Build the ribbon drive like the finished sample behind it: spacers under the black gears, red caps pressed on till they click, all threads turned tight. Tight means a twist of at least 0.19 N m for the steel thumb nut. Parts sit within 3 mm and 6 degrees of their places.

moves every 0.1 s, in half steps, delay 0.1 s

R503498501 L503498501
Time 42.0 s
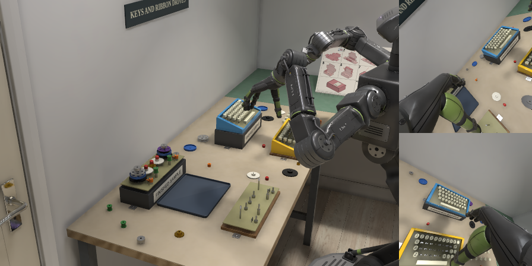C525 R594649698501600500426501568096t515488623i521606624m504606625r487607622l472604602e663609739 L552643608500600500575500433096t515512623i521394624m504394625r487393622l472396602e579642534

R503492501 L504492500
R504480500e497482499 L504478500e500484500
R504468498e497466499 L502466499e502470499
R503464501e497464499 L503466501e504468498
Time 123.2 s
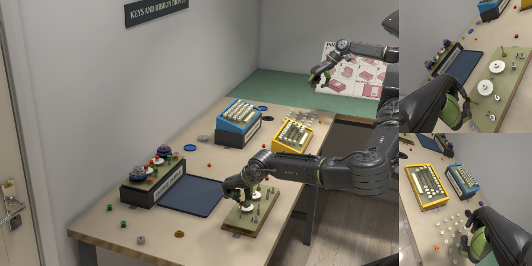C525 R638674759500600500401500488010t517529606i517565608m506543574r490540566l479539559e719626717 L529699548500600500560500420002t516468608i519446609m506456565r490458557l478459552e597631479

L500504500
L502506499
L502506499
hold
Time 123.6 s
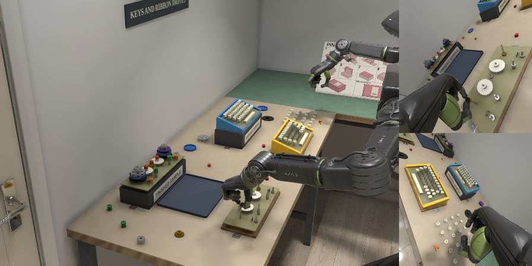C525 R638674759500600500401500488010t517529606i517565608m506543574r490540566l479539559e719626717 L529700548500600500560500420002t516468608i519446609m506456565r490458557l478459552e597631480

Lt501497497
L501498497
hold
hold
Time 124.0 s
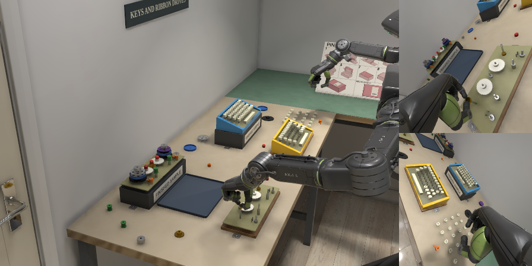C525 R638674759500600500401500488010t517529606i517565608m506543574r490540566l479539559e719626717 L529700548500600500560500420002t517468608i519446609m506456565r490458557l478459552e596631480

L502502499
L502508499
L502510499
L502510499
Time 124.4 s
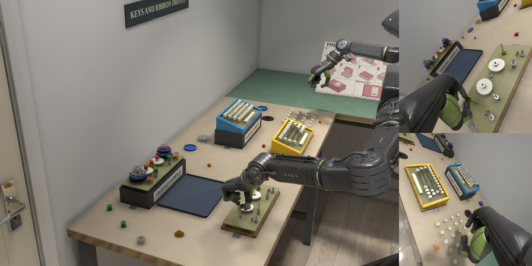C525 R638674759500600500401500488010t517529606i517565608m506543574r490540566l479539559e719626717 L529701548500600500560500420002t517468608i519445609m506456565r490458557l478459552e596631480

hold
L501506497
hold
hold
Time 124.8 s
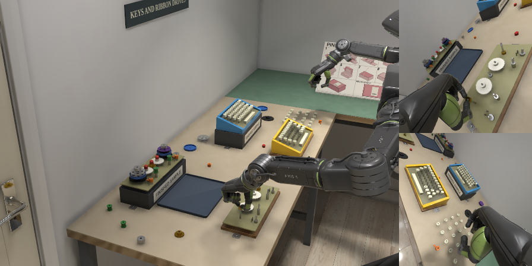C525 R638674759500600500401500488010t517529606i517565608m506543574r490540566l479539559e719626717 L529702548500600500560500420002t517467607i519445609m506456565r490458557l478459552e596632480

L501502497
L501496497
L503496497
L503496497
hold
L501498497
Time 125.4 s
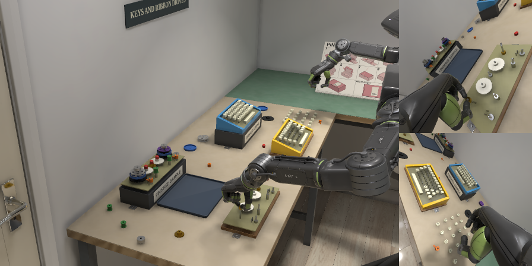C525 R638674759500600500401500489010t517529606i517565608m506543574r490540566l479539559e719626717 L529702548500600500560500420002t517467608i518445609m506456565r490458557l478459552e596631480

L501500497
L501502497
L501504497
L501506497
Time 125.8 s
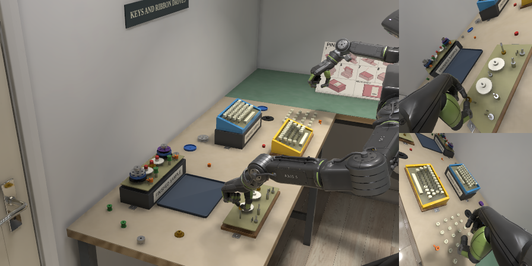C525 R638674759500600500401500488010t517529606i517565608m506543574r490540566l479539559e719626717 L529702548500600500560500420002t518467607i518445609m506456565r490458557l478459552e596631480

hold
hold
L503502497
L504496498
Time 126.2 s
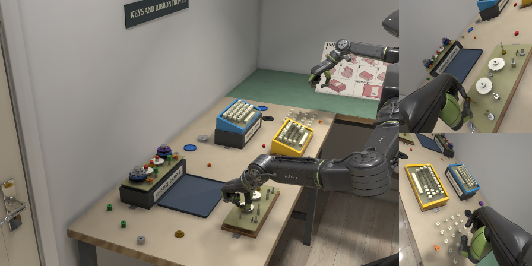C525 R638674759500600500401500488010t517529606i517565608m506543574r490540566l479539559e719626717 L529702548500600500560500420002t518467607i519445609m506456565r490458557l478459552e596632480

L502496499
L502496499
hold
L500498500
L500500500
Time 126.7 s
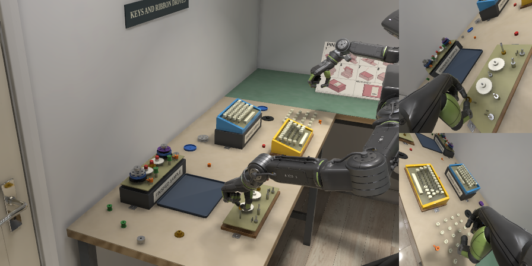C525 R638674759500600500401500488010t517529606i517565608m506543574r490540566l479539559e719626717 L529702548500600500560500420002t518467607i518445609m506456565r490458557l478459552e596631480

L502502499
L502504499
L501506497
Lt498498498
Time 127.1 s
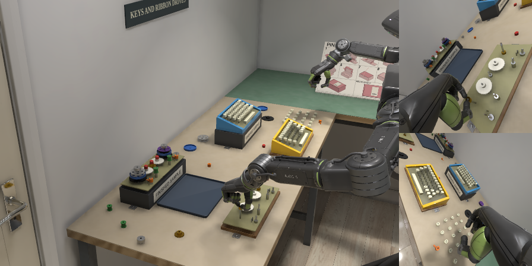C525 R638674759500600500401500488010t517529606i517565608m506543574r490540566l479539559e719626717 L529702548500600500560500420002t518467607i519445609m506456565r490458557l478459552e596632480

hold
hold
L502500499
L504496498
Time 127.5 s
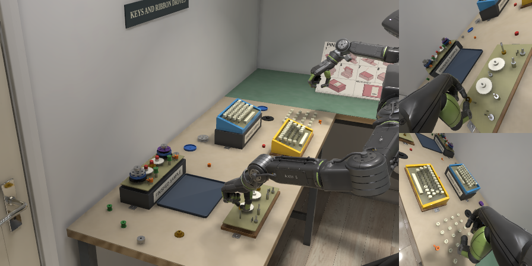C525 R638674759500600500401500488010t517529606i517565608m506543574r490540566l479539559e719626717 L529702548500600500560500420002t516467608i519445609m506456565r490458557l478459552e596632480

L504494498
hold
hold
L504498498
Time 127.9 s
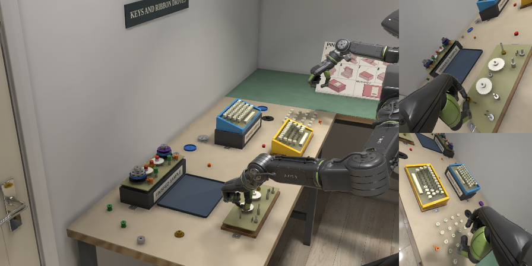C525 R638674759500600500401500489010t517529606i517565608m506543574r490540566l479539559e719626717 L529702548500600500560500420002t516467607i519445609m506456565r490458557l478459552e596631480

L504500498
L504502498
L504504498
L504506498
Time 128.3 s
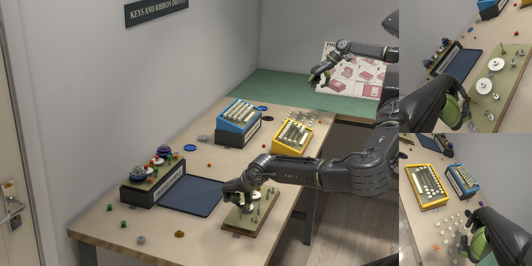C525 R638674759500600500401500488010t517529606i517565608m506543574r490540566l479539559e719626717 L529702548500600500560500420002t516467607i519445609m506456565r490458557l478459552e596632480

hold
Lt501498498
hold
hold
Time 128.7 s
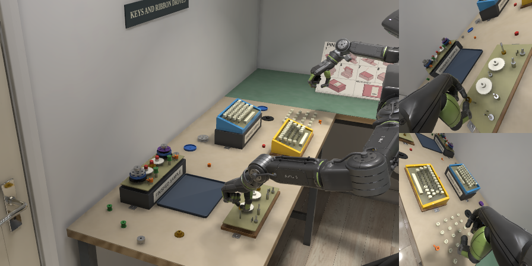C525 R638674759500600500401500488010t517529606i517565608m506543574r490540566l479539559e719626717 L529702548500600500560500420002t516467607i519445609m506456565r490458557l478459552e596632480

L504502498t501499499i501504498
L504500498t499500500i500501500
Lt500502500i500498500
Lt500505500i500496500
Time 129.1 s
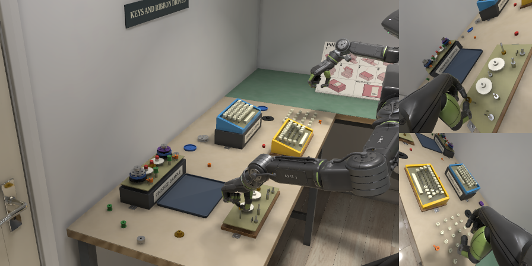C525 R638674759500600500401500488010t517529606i517565608m506543574r490540566l479539559e719626717 L529702548500600500560500420002t516468607i519445609m506456565r490458557l478459552e596632480

Lt500507500i498488499m500500502r500500502l500500501
L499498498t501502499m500501505l501502503
Li499494499m500500506r500502506l500501503
Lm500500506l501503504
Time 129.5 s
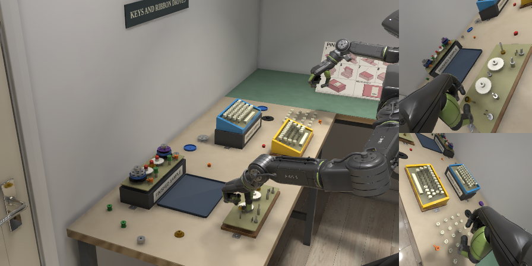C525 R638674759500600500401500488010t517529606i517565608m506543574r490540566l479539559e719626717 L529702548500600500560500420012t516473607i517434608m506456568r490458559l478460554e596632480

Lt501499500i500501500m500500505r500501504l501502503
Lr500500502l501501503
Lr500500502
Lr500500502
Ll500500501
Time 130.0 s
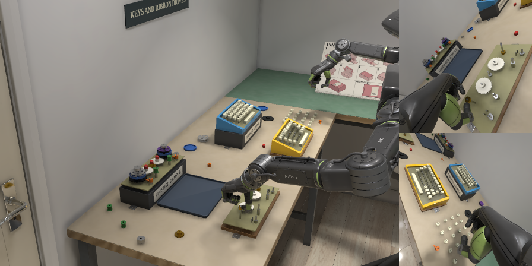C525 R638674759500600500401500488010t517529606i517565608m506543574r490540566l479539559e719626717 L529702548500600500560500420011t517471607i517435608m506456574r490460565l479461558e596632480

Ll500500501
hold
Ll500499501
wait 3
L504498498
L504496498
L501494497
L499494498
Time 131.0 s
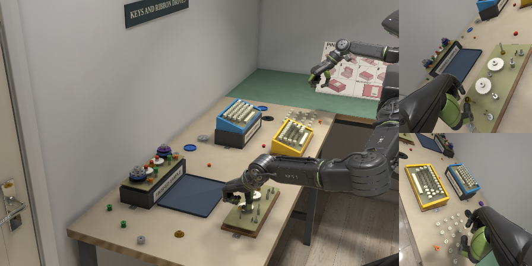C525 R638674759500600500401500488010t517529606i517565608m506543574r490540566l479539559e719626717 L529702548500600500560500420010t517471607i517435608m506456574r490460566l479461560e597631480

hold
hold
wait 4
L503500501t500495500i501505500
L503502501
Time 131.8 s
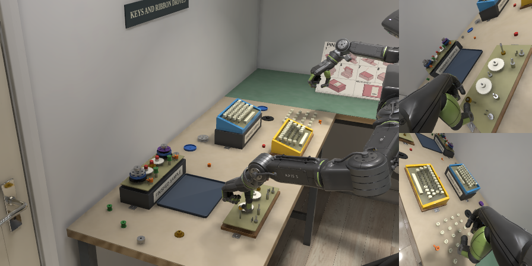C525 R638674759500600500401500488010t517529606i517565608m506543574r490540566l479539559e719626717 L529701548500600500560500420010t517471607i517435608m506456574r490460566l479461560e597631479

L503504501i501505500
Li500505500
Lt500499500i500505500
L501500497t500503500i500505500
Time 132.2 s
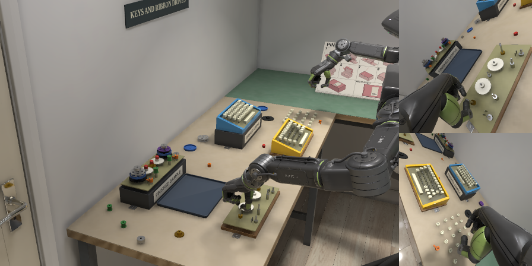C525 R638674759500600500401500488010t517529606i517565608m506543574r490540566l479539559e719626717 L529702548500600500560500420002t517466607i518441608m506456574r490460566l479461560e596632480

Lt500504500i501505500
Li501505500
Lt500498499i500502499
Lt500494498i500502497m500500497r500500497l500500497
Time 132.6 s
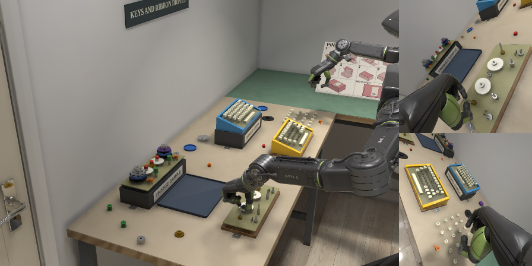C525 R638674759500600500401500488010t517529606i517565608m506543574r490540566l479539559e719626717 L529702548500600500560500420003t517469607i519447609m506456574r490460566l479461560e597632480

Ll501500497
Lt501496499i501502499l501500498
Lt501500500i500499500l501500500
Lt500504501i499493501m500500502r500500502l500500502
Lt499507502i498489501
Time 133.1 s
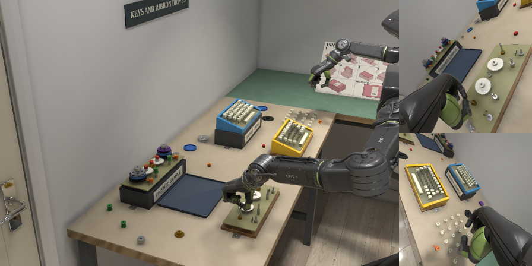C525 R638674759500600500401500488010t517529606i517565608m506543574r490540566l479539559e719626717 L529702548500600500560500420000t518463605i520447607m506456571r490460563l479461557e597632480

Lm500500502r500500502
Lt500503501m500500502r500500501l500500501
L500496500r500500501
L500484500
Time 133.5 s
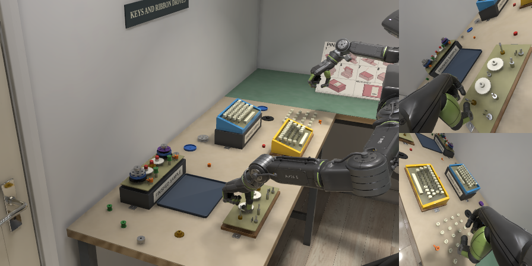C525 R638674759500600500401500488010t517529606i517565608m506543574r490540566l479539559e719626717 L529702548500600500560500420008t517470607i518437608m506456574r490460565l479461559e597632480

L497472499
L484464494500496500500
L467464490500492500500
L448482485500490500500
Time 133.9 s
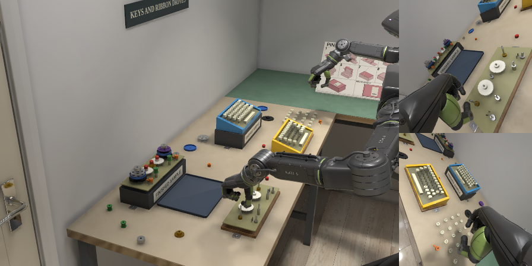C525 R638674759500600500401500488010t517529606i517565608m506543574r490540566l479539559e719626717 L528697548500600500561500421008t518470607i518436608m507456574r490460566l479461559e597631479

L432500483500488500500
L419514478500484500500e458512533
L409522476500482500500e456510539
L407526475501480502500
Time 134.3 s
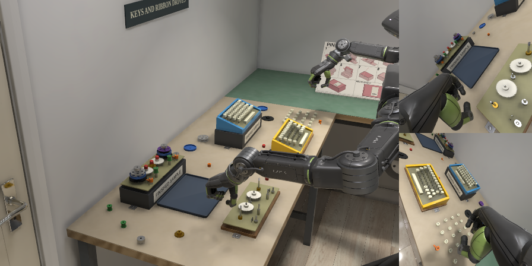C525 R638674759500600500401500489010t517529606i517565608m506543574r490540566l479539559e719626717 L514696544501600500568500427008t518470607i518436608m507456574r490460566l479461559e590633484

L409528476499480503500
L411530475499482503500
L416534477501484502500
L431534481501486502500
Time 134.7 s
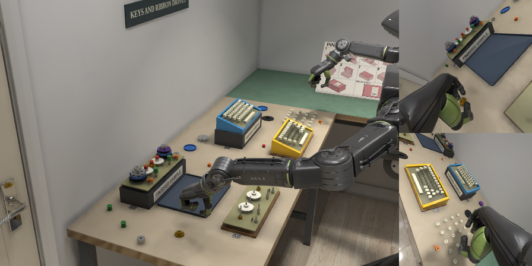C525 R638674759500600500401500488010t517529606i517565608m506543574r490540566l479539559e719626717 L494703539500600500578500437008t518470607i518436608m507456574r490460566l479461559e580637495

L445530484499488503500
L465526489499492503500
L484522494498496501500
L494514496
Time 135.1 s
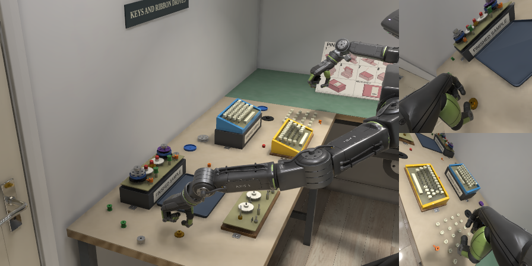C525 R638674759500600500401500488010t517529606i517565608m506543574r490540566l479539559e719626717 L482710536500600500583500444008t518470607i518436608m507456574r490460566l479461559e572643508

L499508498
hold
hold
hold
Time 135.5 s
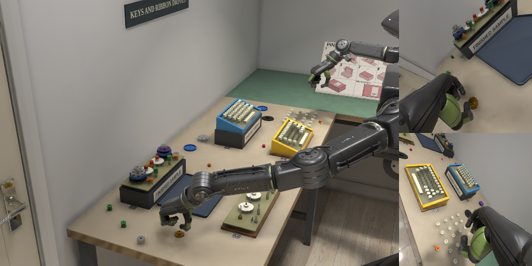C525 R638674759500600500401500488010t517529606i517565608m506543574r490540566l479539559e720626717 L481713535500600500583500445008t518470607i518436608m507456574r490460566l479461559e571644510

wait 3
L502500499t499505500i499495500
L502502499
L504506498
L505510496501498502500i500499500
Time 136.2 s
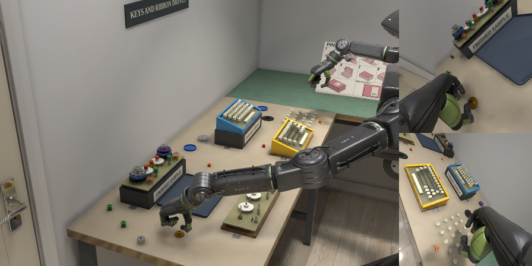C525 R638674759500600500401500488010t517529606i517565608m506543574r490540566l479539559e719626717 L481713535500600499583500445015t517474607i517432608m507456575r490460566l479461559e571645510

L505516496
L504518498
L502514499
L500506500
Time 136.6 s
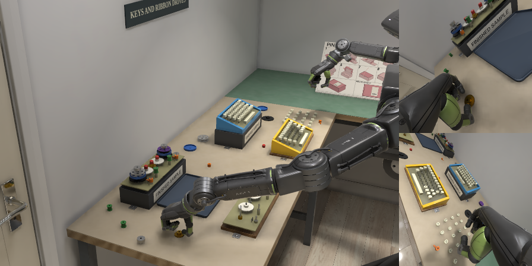C525 R638674759500600500401500488010t517529606i517565608m506543574r490540566l479539559e719626717 L481717535500600500584500445016t517475607i517431608m507456575r490460566l479461559e572646510

hold
L502498499
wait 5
Lt501495500i501505500
L502500499
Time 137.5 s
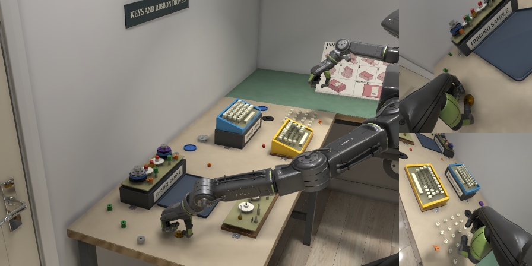C525 R638674759500600500401500488010t517529606i517565608m506543574r490540566l479539559e719626717 L481718535500600500584500445015t517475607i517432608m507456575r490460566l479461559e572647510

Li501505500
Li500505500
Lt500499500i500505500
Lt500498500i500505500
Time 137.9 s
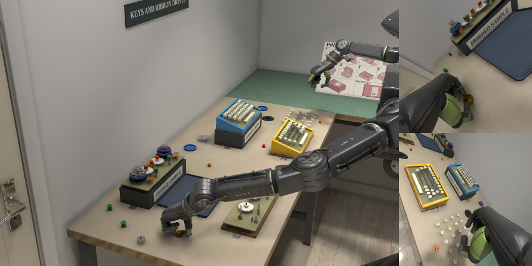C525 R638674759500600500401500488010t517529606i517565608m506543574r490540566l479539559e719626717 L481718535500600500584500445007t518470607i518438608m507456575r490460566l479461559e572647510

Lt500497500i501505500
Lt500496500i501505500
Lt500500499i500501499
Lt500498498i500503498m500500498r500500498l500500499
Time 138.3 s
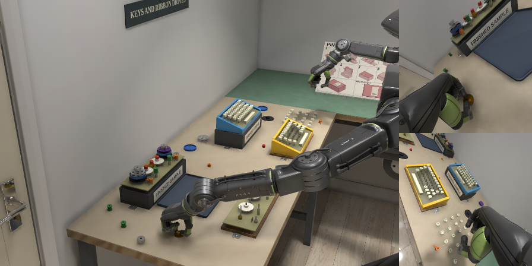C525 R638674759500600500401500488010t517529606i517565608m506543574r490540566l479539559e719626717 L481718535499600500584500445003t518468607i519442609m507456575r490460566l479461559e572647510

Lt500497497i500503497m500500497r500500497l500500497
Lt501496498i501504498m500500497
Lm500500497r500500497
Lt500497499i501505498m500500497r500500497l501499498
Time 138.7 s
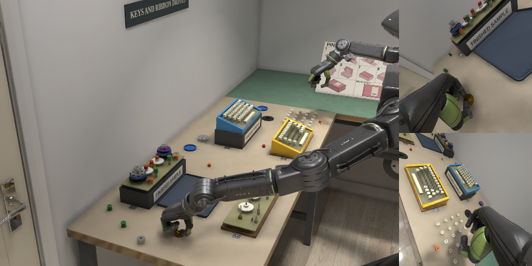C525 R638674759500600500401500488010t517529606i517565608m506543574r490540566l479539559e719626717 L481718535500600500584500445003t518467606i518442608m507456572r490460563l479461557e572647510

Lm500500497l501499498
L501494497m500500497r500500497l501499498
L501488497m500500497l500500498
L507478501
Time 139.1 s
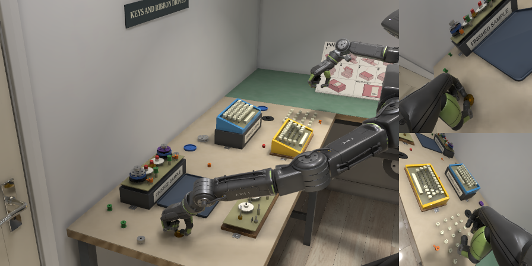C525 R638674759500600500401500488010t517529606i517565608m506543574r490540566l479539559e719626717 L481717535500600500584500445003t518467607i518442608m507456568r490460560l479460554e572647510

L518470507m500500497r499499498l500499498
L532466515
L544466522501500497500
L556464530e525462452
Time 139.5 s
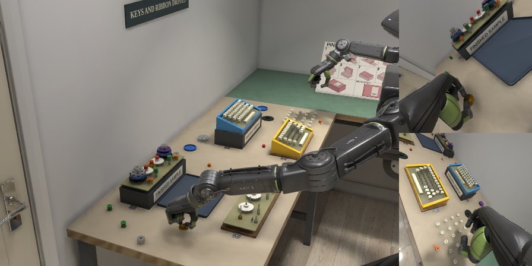C525 R638674759500600500401500488010t517529606i517565608m506543574r490540566l479539559e719626717 L486711538499600500584500445003t518467607i518442608m507456565r490459558l479459552e575643504

L568464538
L577464543
L581464546
L583466547499500498500
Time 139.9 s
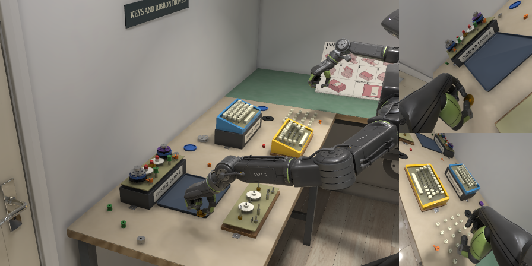C525 R638674759500600500401500488010t517529606i517565608m506543574r490540566l479539559e719626717 L501703546499600500584500445003t518467607i518442608m507456564r490459558l479459552e581636493

L586468548
L587472550
L587476550
L584482549
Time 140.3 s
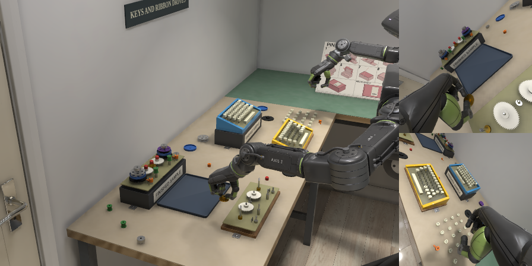C525 R638674759500600500401500488010t517529606i517565608m506543574r490540566l479539559e719626717 L519697557499600500584500445003t518467607i518442608m507456564r490459558l479459552e587632487

L583490547
L574502540
L559516531
L540524522
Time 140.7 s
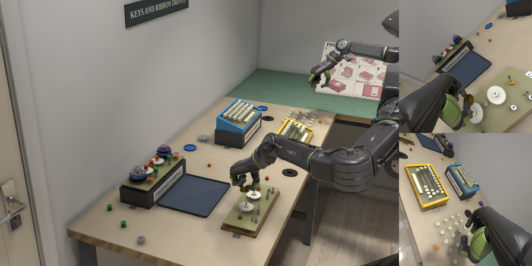C525 R638674759500600500401500488010t517529606i517565608m506543574r490540566l479539559e719626717 L535696567499600500584501445003t518467607i518442608m507456564r490459558l479459552e589632485

L523526512
L508520503
L502512499500500500500
L499504498
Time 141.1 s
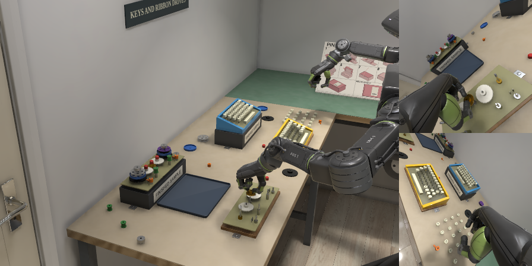C525 R638674759500600500401500488010t517529606i517565608m506543574r490540566l479539559e719626717 L539701570500600500584500445003t518467607i518442608m507456564r490459558l479459552e588634486

hold
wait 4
L500502500
L502504499
L502504499
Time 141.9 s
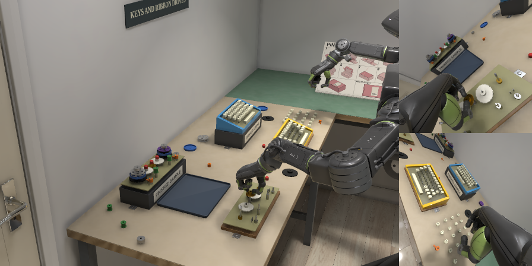C525 R638674759500600500401500488010t517529606i517565608m506543574r490540566l479539559e719626717 L539701570500600500584500445003t518467607i518442608m507456564r490459558l479459552e588635486

L501502497
L499502498
L501504497
L501504497
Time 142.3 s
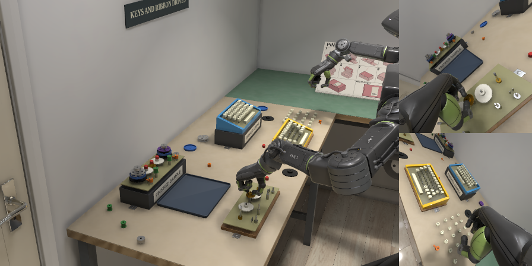C525 R638674759500600500401500488010t517529606i517565608m506543574r490540566l479539559e719626717 L539702570500600500584500445003t518467607i518442608m507456564r490459558l479459552e588635486

L501504497
L499504498
L500504500
hold
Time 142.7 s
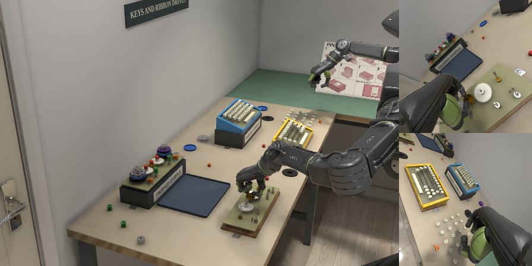C525 R638674759500600500401500488010t517529606i517565608m506543574r490540566l479539559e719626717 L539704570500600500584500445003t518467607i518442608m507456564r490459558l479459552e588635487

hold
hold
L501506497
L501514497
